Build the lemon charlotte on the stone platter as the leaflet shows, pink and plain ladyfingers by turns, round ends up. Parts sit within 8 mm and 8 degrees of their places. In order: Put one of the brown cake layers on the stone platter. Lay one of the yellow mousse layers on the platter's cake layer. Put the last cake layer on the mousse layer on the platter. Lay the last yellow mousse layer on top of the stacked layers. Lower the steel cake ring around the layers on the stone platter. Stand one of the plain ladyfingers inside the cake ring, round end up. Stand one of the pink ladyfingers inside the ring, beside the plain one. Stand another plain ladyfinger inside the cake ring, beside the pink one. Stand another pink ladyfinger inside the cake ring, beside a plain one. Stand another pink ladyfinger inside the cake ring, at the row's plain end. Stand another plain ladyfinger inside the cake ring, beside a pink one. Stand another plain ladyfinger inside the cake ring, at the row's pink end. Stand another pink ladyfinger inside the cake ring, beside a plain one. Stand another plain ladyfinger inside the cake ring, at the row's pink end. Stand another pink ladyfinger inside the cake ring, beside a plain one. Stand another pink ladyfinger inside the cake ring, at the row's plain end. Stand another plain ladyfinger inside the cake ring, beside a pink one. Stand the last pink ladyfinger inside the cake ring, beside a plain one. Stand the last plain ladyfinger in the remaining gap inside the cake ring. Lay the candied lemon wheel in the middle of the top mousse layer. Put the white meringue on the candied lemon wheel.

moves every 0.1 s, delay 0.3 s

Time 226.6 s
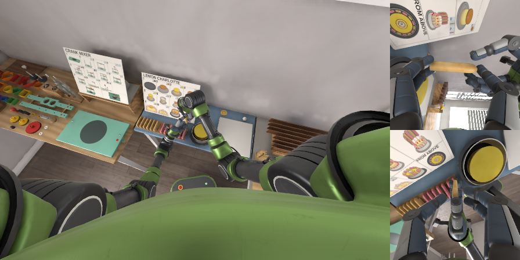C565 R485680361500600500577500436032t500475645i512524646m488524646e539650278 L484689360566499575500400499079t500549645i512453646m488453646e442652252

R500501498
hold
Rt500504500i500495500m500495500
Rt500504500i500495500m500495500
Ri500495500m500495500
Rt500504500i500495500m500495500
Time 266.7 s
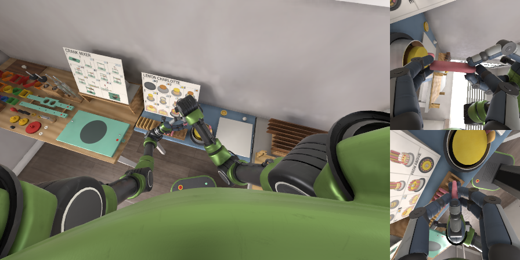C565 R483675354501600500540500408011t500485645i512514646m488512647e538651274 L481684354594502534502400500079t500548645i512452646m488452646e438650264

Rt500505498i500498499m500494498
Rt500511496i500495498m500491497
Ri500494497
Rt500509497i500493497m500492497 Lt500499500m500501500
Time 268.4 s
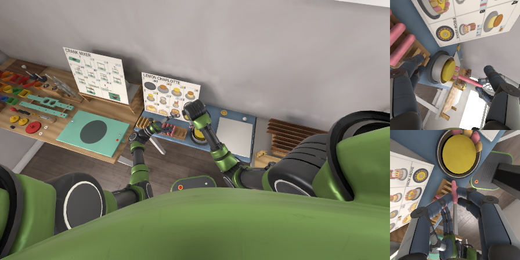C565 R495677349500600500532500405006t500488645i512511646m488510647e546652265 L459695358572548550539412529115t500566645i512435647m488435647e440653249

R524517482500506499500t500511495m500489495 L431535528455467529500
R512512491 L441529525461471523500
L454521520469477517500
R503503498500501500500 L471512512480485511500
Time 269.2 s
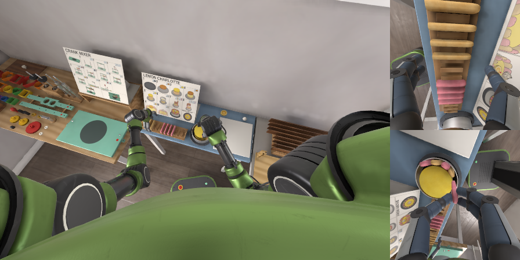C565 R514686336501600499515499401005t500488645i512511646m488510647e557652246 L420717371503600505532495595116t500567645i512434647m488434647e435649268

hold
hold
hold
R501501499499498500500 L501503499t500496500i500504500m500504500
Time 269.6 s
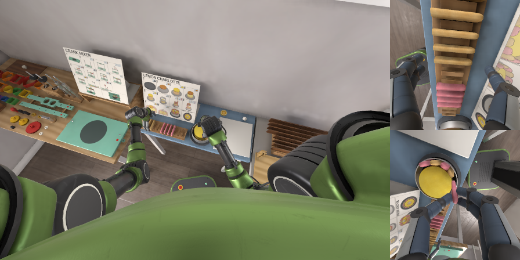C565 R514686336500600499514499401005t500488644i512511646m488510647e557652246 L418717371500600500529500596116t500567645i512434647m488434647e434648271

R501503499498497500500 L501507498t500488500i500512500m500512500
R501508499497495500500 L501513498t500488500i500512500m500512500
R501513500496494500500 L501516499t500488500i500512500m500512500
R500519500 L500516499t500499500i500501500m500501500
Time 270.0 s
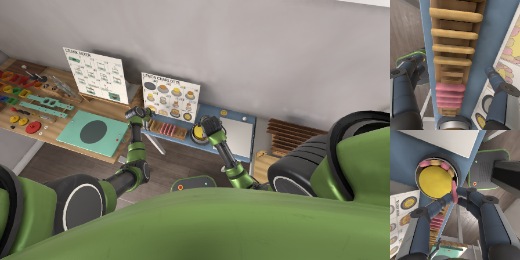C565 R514686336500600499515499401005t500488644i512511646m488510647e557652246 L418718371500600500529500596115t500567645i512435647m488435647e434648271

R500522501498497500500 L500513499t500496500i500503500m500503500
R500525500 L500508499t500497500i500504500m500504500
R500526500 Lt500495500
R501529499 Lt500495500i500505500m500505500
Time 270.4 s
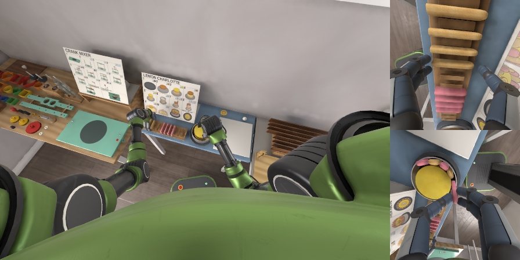C565 R514689336501600496519496402005t500488644i512511646m488510647e556652247 L418721371500600500530500596089t500554646i512447647m488448647e434648272

R501530499 L501500499
R501529499 Lt500496500i500503500m500503500
R500526499 Lt500496500i500503500m500503500
R500519499 Lm500503500
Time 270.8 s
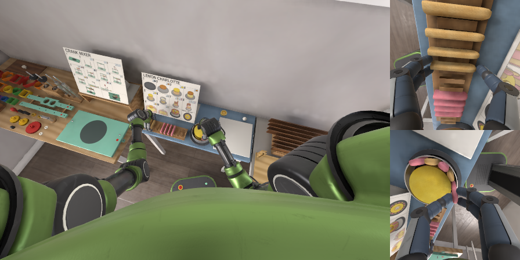C565 R513698336501600494521494402005t500488644i512511646m488510647e557652246 L418724371500600500529500596082t500550646i512451647m488451646e434648273

R500513498 Li500504500m500503500
hold
Lm500503500
hold
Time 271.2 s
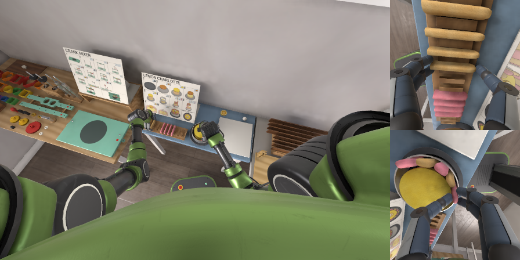C565 R514706336501600494521494402005t500488644i512511646m488510647e557652245 L418724371500600500530500596080t500549645i512452646m488452646e434648273

hold
Rt500508497i500494497m500491496 L500495499i500503500
R501498500t500503499i500498499m500497499 L501490498501501500500
Rt500499500i500501500m500501500 L506481495506503498500
R500497499t500498500i500502500m500502500 L514473491512507495500m500502500
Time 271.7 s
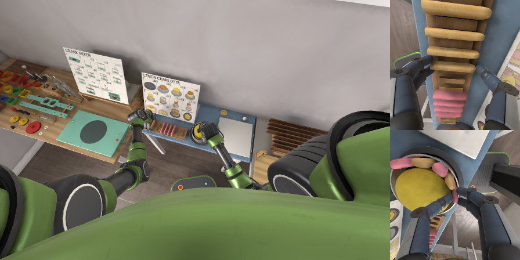C565 R514708336501600494521494402005t500488644i512511646m488510646e557652245 L418724371500600500530500596079t500549645i512452646m488453646e434648273

R499491499t500497500i500503500m500503500 L527467484523514490500
R496482500500499500500t500496500i500504500m500504500 L539463477532520485500
R486468507501497500500t500489500i500510500m500512500 L548462472539524480500
R474457515501495500500t500491501m500510500 L551460470542526476500
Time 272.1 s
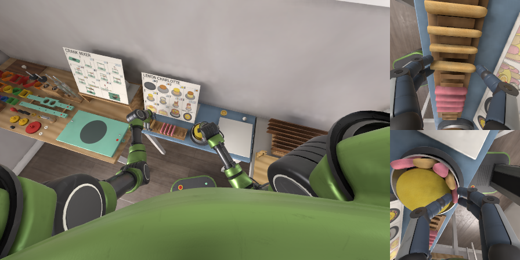C565 R514708336501600494521494402008t500487645i512512646m488512647e557652245 L419721370501600503531497595079t500549645i512452646m488453646e435649268

R458449525502493500500 L553460471543527471500
R447446531503491500500i500504501 L553459473543527467500
R440445535503490501500t500499500 L553459475541527463500
R439447535503490501500 L553459475539527460500
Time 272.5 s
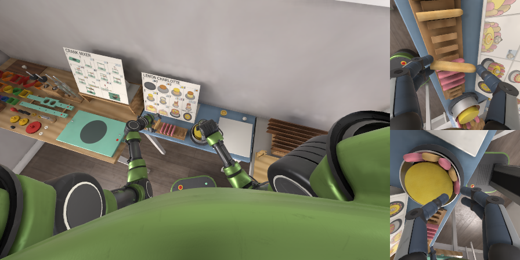C565 R512702337501600495522495403022t500480645i512518646m488519647e556652249 L431711365520593531546464581079t500549645i512452646m488453646e439653250

R447454529502492501500 L553460475535526458500
R459463522502493501500 L552462477530525458500
R475477513 L552468484524521464500
R488487506 L551476493517517473500
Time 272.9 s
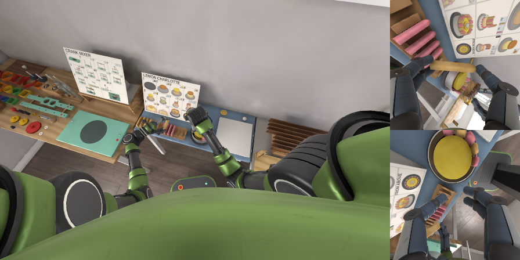C565 R494684348501600498532498405031t500475646i512524647m488523647e546652264 L451697356564556553542417537079t500549645i512452646m488453646e441653245

L548485503510511483500
L544492509
L535496510
L526498509
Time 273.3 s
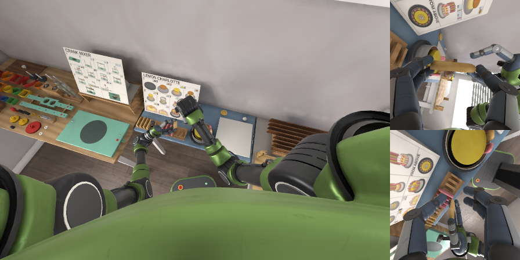C565 R484675354500600500538500407031t500475646i512524647m488523647e539651274 L468686350589511544510401505079t500549645i512452646m488453646e438652254

L515499505
hold
hold
hold
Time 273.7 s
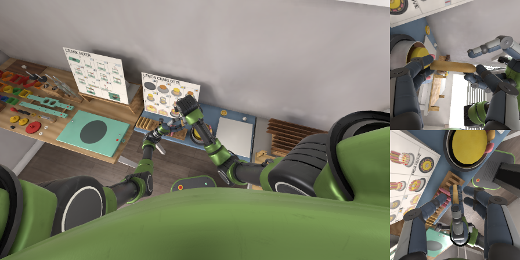C565 R483675354500600500538500408031t500475646i512524647m488523647e538650274 L479684353592502539502400500079t500549645i512452646m488453646e438651260

hold
hold
L501499499
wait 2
R500500499t500505500i500494500m500494500
hold
Rt500505500i500494500
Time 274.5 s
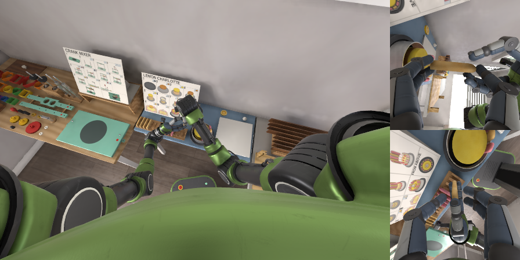C565 R483675354500600500538500408031t500475646i512524647m488523647e538650274 L481684353592502539502400500079t500549645i512452646m488453646e439651261

R501500499t500505500i500494500m500494500
Rt500505500i500494500m500494500
Rt500505500i500494500m500494500
Rt500505500i500494500m500494500
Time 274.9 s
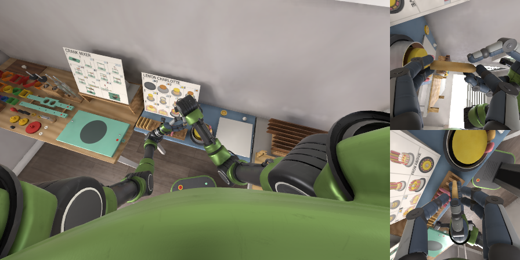C565 R483675354500600500538500408022t500480646i512519647m488518647e538650274 L481684353592502539502400500079t500549645i512452646m488453646e439651261

Rt500505500i500494500m500494500
Rt500505500i500496499m500499499
Rt500504498i500495498m500496498
Rt500509495i500492496m500492496
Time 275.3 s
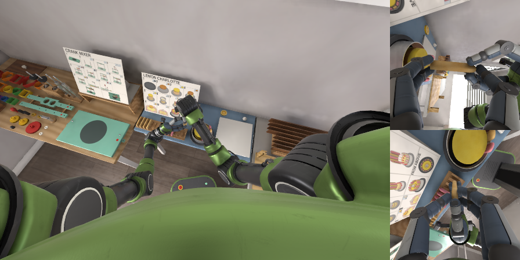C565 R483675354500600500538500408009t500486646i512512647m488512647e538650274 L481684353592502539502400501079t500548645i512452646m488453646e439651261

Rt500512493i500489495m500488495
Rt500512494
hold
hold
L500500499t500499500i500501500m500501500
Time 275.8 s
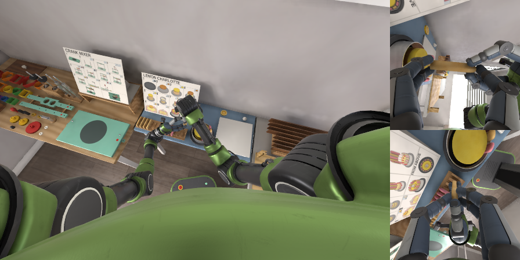C565 R483675354500600500538500408006t500488645i512510647m488511646e538650274 L481684354592502539502400500079t500549645i512452646m488453646e439651261

L499500498t500499500i500500501m500500501
R501499500 L494500497t500501500i500498500m500498500
R502499500 L487501495499499501500t500503500i500497500m500497500
R506500500500502500500 L474505496496495507500t500504500i500496499m500496499
R512501497500505500500 L462510499493491514500t500508500i500492500m500492500
R523505489500514500500 L450517505486485524500t500515500i500485500m500485500
R532509479500524499500 L441524511480480532500t500514500i500486500m500485500
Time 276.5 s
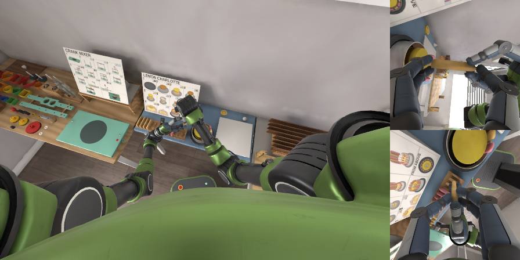C565 R483675354500600500538500408006t500488645i512510647m488511646e538650274 L480684353592502539502400500081t500550645i512451647m488452647e439651261

R541513468500535499500 L435529517475475537500i500491500m500490500
R545516461500542499500 L432531520471473538500
R545519460499543499500 L431532522467472537500
R541521463499539499500 L430532524465472536500
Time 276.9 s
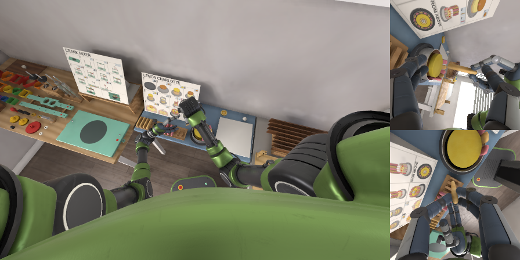C565 R489676352500600499527499404006t500488644i512510647m488511646e541651270 L466689354584525548522403514109t500564646i512437647m488438647e439652251

R530520473499529499500 L429533525462471533500
R519518482500519499500 L429533527460471531500
R509512491500510499500 L430533528459472527500
L433531527459473524500
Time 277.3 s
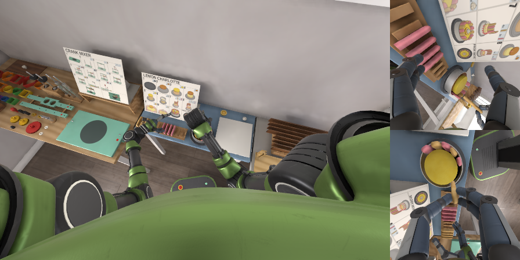C565 R501682341500600499485499401006t500488644i512510647m488511646e549653260 L445701362551570550547428551117t500567645i512434647m488434647e440653247

R502502498 L444525523465477519500
L458518517473482514500
L475510510483489509500
hold
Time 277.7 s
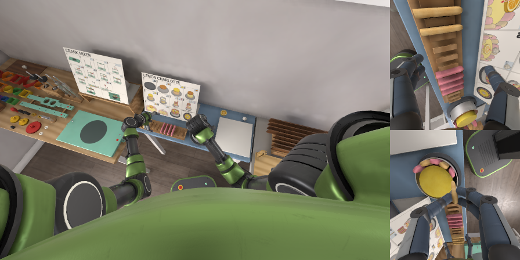C565 R506686337500600498469499405006t500488644i512510647m488511646e552653256 L423713369515596523543473586117t500567645i512434647m488434647e435651260

L496501501
hold
hold
hold
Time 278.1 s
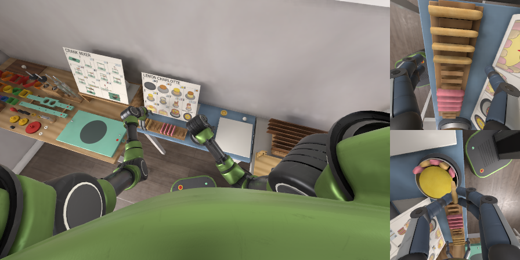C565 R506687336501600498468499405006t500488644i512510647m488511646e553653255 L412718373501600501530499595117t500567645i512434647m488434647e432647273

hold
hold
R501501499499499501500 L501502499t500496500i500504500m500504500
R501504498498499502500 L501506498t500488500i500512500m500512500
R502510498496498502500 L501512498t500488500i500512500
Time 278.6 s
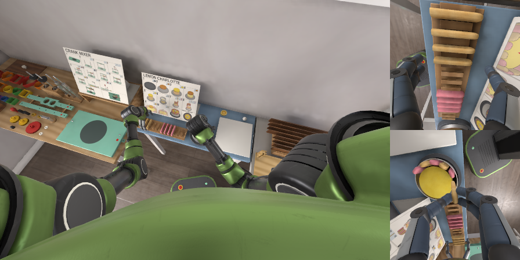C565 R506687336501600498468499405006t500488644i512510647m488511646e552653255 L411718373500600500530500595117t500567645i512434647m488434647e432647275

R503515499496498503500 L501516499t500488500i500512500m500511500
R502520500496498502500 L500516500t500496500i500501500m500501500
R502523500 L501513500t500496500i500503500m500503500
R501524500499499501500 Lt500497500i500503500m500503500
